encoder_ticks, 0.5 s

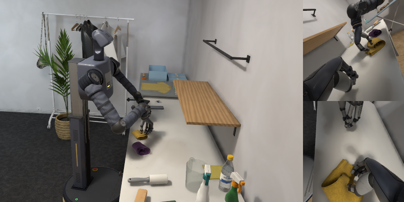R joints 41 17 -77 101 37 -75 18, 383 22 135, -14 -23 -96, 50 82 -27, 29, tips 15 25 124, 21 69 125, 4 69 126, -12 69 122, -28 72 110. L joints -33 64 -11 114 -54 15 93, 350 240 156, 26 -29 -92, -63 68 -39, 0, tips 10 -42 121, 21 -48 125, 4 -51 126, -13 -51 122, -27 -53 109. Torso joints 752. Base. Camera 683 -1699 1042, -14 93 -35, 98 17 6
2516,2242,1177,3202,2468,1189,2255,29,15,25,124,21,69,125,4,69,126,-12,69,122,-28,72,110,1674,2778,1921,3350,1437,2221,3102,0,10,-42,121,21,-48,125,4,-51,126,-13,-51,122,-27,-53,109,752,0,0,2048

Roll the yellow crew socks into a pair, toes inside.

2430,2329,1208,3274,2363,1398,2250,44,16,16,124,21,75,125,4,75,126,-12,76,122,-28,77,110,1678,2777,1918,3350,1437,2223,3102,0,9,-43,120,21,-47,124,4,-50,125,-13,-51,122,-27,-53,109,752,0,0,2048
